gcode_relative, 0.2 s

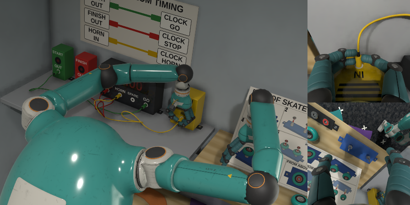R 332 -438 145, 0 1 -100, -57 82 1, 126, tips 0 -75 146, 12 74 147, -12 74 147. L 558 -94 32, 7 -1 -100, 10 100 0, 7, tips 0 13 128, 12 -11 129, -12 -13 131. Base. Camera -852 -671 1051, 76 38 -52, 49 -87 8

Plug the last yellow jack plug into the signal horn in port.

T2 G91 G1 X-4.0 Y0.3 Z6.0 A0.0 B0.0 C0.0 S38.5
T2 M100 (thumb) 0.0 13.9 2.0
T2 M100 (index) 0.0 -9.5 0.9
T2 M100 (middle) 0.0 -11.2 0.9
